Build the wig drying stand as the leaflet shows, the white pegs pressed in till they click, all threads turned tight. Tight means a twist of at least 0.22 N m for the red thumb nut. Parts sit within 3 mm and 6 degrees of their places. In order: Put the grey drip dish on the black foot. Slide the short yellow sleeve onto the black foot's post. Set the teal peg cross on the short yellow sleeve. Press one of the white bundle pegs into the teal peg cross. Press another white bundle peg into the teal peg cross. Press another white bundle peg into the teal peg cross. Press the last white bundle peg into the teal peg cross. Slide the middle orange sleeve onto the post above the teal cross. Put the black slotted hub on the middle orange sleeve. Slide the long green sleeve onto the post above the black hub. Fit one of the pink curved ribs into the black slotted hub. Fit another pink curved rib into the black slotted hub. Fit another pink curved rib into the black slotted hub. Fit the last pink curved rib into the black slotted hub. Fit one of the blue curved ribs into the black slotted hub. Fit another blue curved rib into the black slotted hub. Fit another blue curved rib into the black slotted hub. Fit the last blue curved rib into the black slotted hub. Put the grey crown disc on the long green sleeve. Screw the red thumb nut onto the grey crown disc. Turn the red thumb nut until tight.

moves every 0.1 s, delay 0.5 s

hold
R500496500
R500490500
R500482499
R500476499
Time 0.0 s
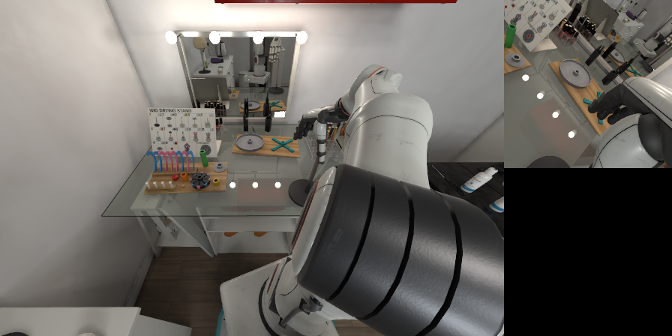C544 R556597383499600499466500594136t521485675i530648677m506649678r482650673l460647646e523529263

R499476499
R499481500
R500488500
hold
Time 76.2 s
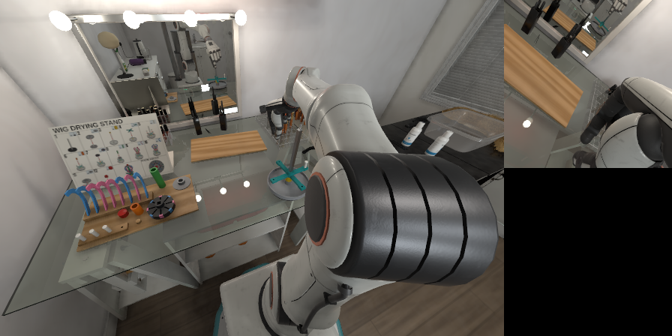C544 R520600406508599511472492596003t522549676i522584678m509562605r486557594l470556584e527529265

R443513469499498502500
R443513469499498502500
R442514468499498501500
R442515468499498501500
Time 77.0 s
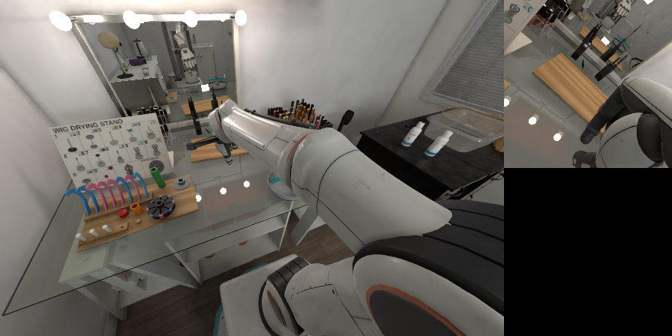C544 R469612378508599512467491594003t522549676i522584678m509562605r486557594l470556584e537530256

R443515469498498501500
R442514469498498501500
R442514469499498501500
R443514469499498501500
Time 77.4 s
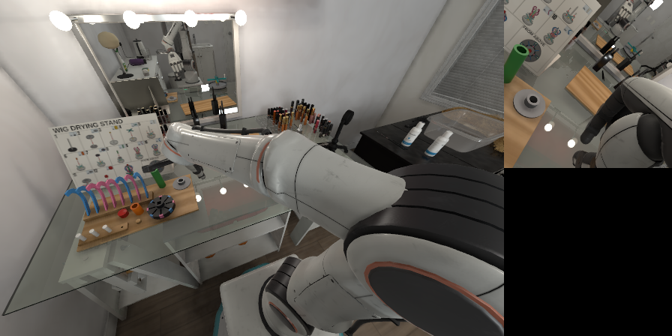C544 R444618363508599512465491593003t522549676i522584678m509562605r486557594l470556584e534529264

R443514469499498501500
R444513469499498501500
R443513469
R444513469499498501500
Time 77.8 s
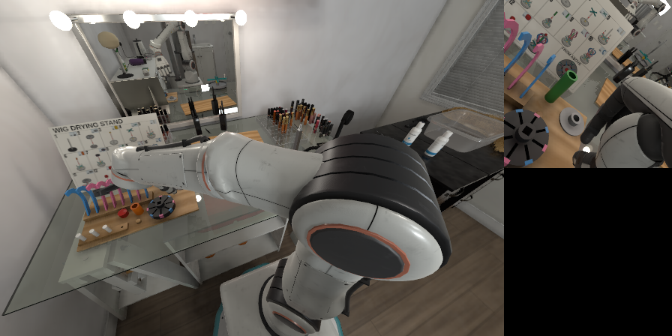C544 R418624349508599512463491592003t522549676i522584678m509562605r486557594l470556584e521529273

R448512471
R454510474
R463508480500498502500
R477505488
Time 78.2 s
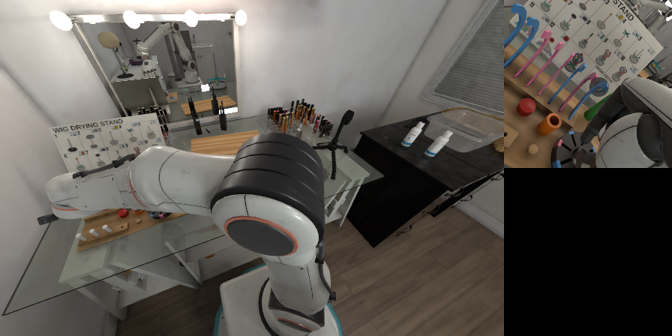C544 R393631335508599512461492592003t522549676i522584678m509562605r486557594l470556584e501533276

R488502494
hold
hold
hold
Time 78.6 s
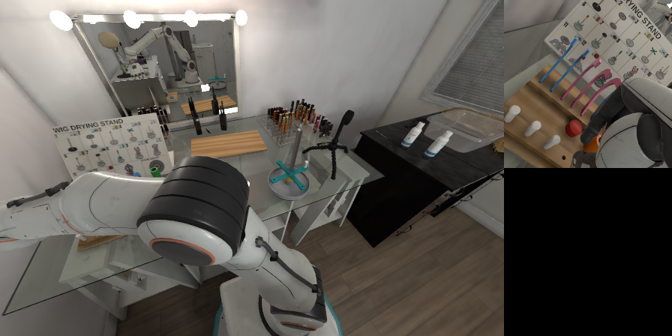C544 R372636324507599512459492591003t522549676i522584678m509562605r486557594l470556584e484540276

hold
hold
R502499501
hold
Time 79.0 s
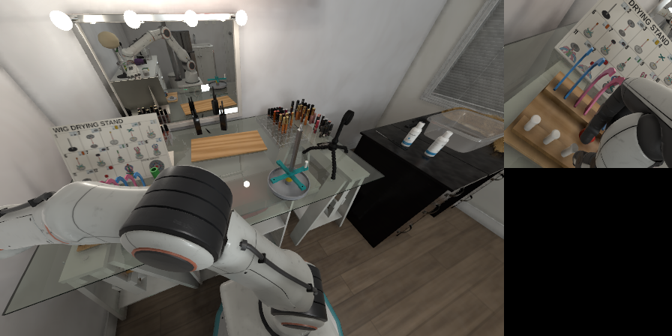C544 R369637322506599512458492590003t522549676i522584678m509562605r486557594l470556584e482542275

hold
hold
R500500499t500496501i500503500
R499502499
R498506499t500497500i499503500
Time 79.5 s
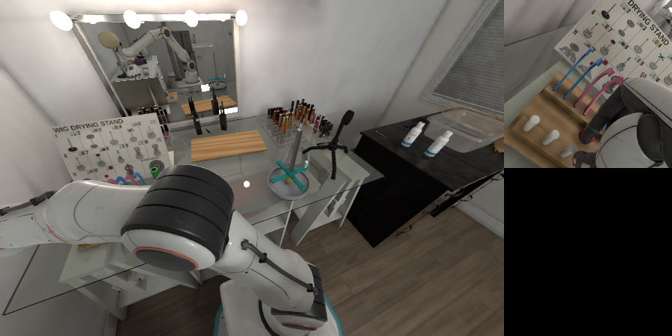C544 R369637322506599512458492590003t522549676i522584678m509562605r486557594l470556584e482542275

R497509500499500500500
R498511500
R499511500
R500508499500501500500
R500504499
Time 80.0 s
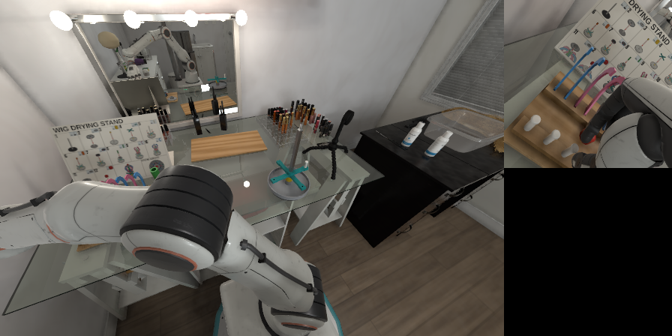C544 R368638322506599512458492590008t521546677i522587678m509562605r486557594l470556584e481542275

R501501500
R501500500
hold
Rt500503500i501496500
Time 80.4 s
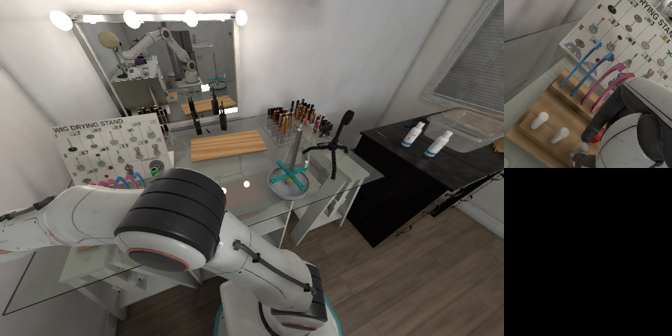C544 R367643322507599511459493591008t521545676i522587678m509562605r486557594l470556584e478544276

Rt500505500i501494500
Ri501494500
Rt500504500i501494500
Rt500504500i501494500
Rt500501500i500498499
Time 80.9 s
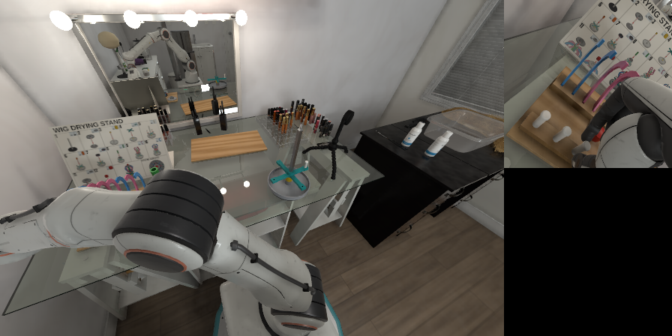C544 R367644322507599511459493591007t521546676i522587678m509562605r486557594l470556584e478544276

Rt500504498i500495497m500500498r500500498l500500498
Rt500506498i500494497m500499495r500500496l500500496
R501499500t501507498i501493498r500500496l501500496
R501498500i501494499m500500495r500500496l501501496
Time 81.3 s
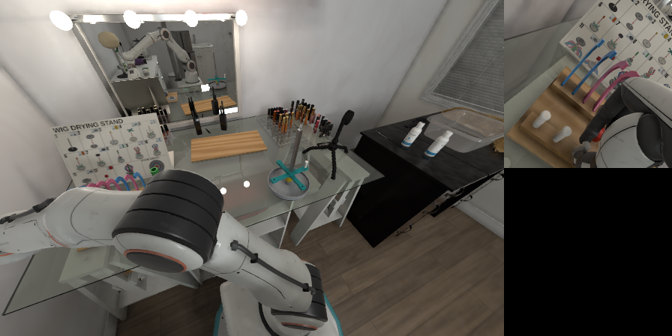C544 R367644322507599511459493591000t522550677i523580679m509562605r486557594l470556584e478544276

R501497500m500500495r500500496l501501496
R501496500r500500496
R501496500m500500496r500501496l500501497
Rm500500496r500501496l500501497
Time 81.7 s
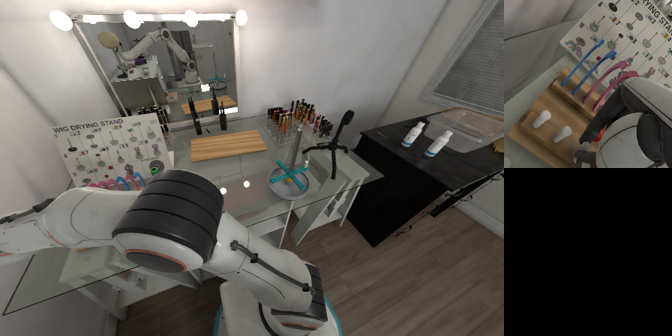C544 R367644322507599511459493591000t521550676i523579678m509562601r486557590l470556581e478544276

hold
Rm500501497r499501498l500501498
hold
Rm500501498r499502499
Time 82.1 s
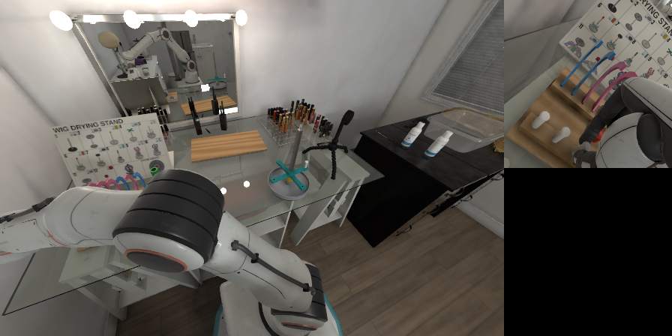C544 R367643322507599511459493591000t522550676i523579678m509562596r486557586l470557577e478544276

hold
Rt501508498i501492498r500502499
R501496500t501512497i502488496r500501499
R501492500t501513496m500500499r500501498l500500499
R502484500t501514496i502487495m500500498l500501499
R506476500500499500500
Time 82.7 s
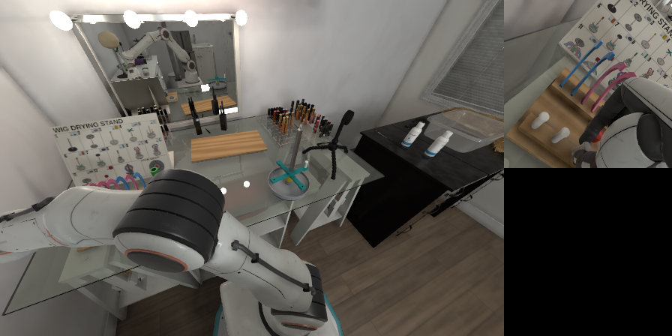C544 R367643322507599511459493591000t522550676i523579678m509563592r486559582l469559574e478544276

R515467501
R525462501500499500500
R537459502500498500500
R547459502500497500500
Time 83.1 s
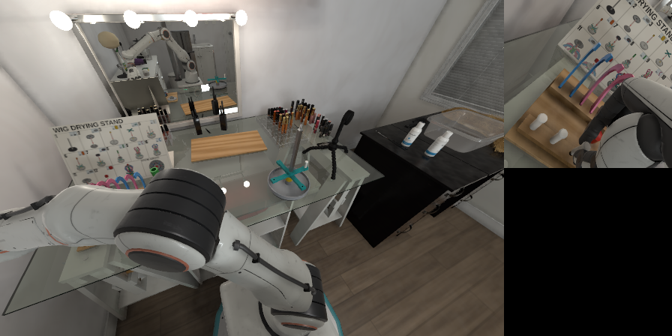C544 R367639322507599511459493591000t522551676i523579678m509564591r486560581l469559573e480543275

R553459503500497499500
R556459504500497499500
R558459504500497499500
R557459503500497499500
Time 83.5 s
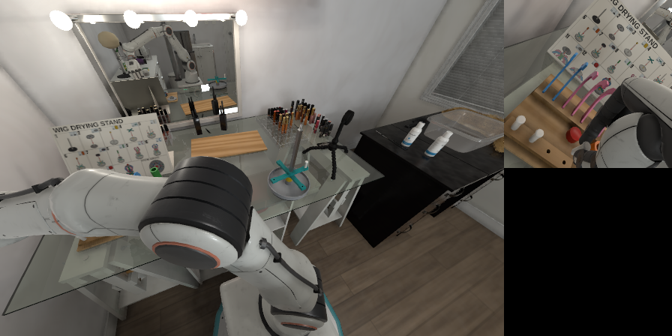C544 R378624322506599512457492590000t521551676i523579678m509563590r486560580l469560573e493536275

R557459503499498498500
R557459503499498498500
R557459504500497498500
R557459504500497497500
